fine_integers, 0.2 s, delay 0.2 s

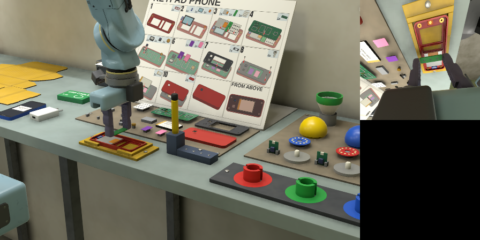R 442 -110 39, 1 0 -100, -100 0 -1, 42. Base. Camera -332 -830 421, 76 56 -34, 59 -81 -2
44178,-10987,3874,-22188,22144,-39,4194,0,0,0

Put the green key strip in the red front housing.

43478,-11527,2942,-22201,22166,-20,4179,-3,-1,0
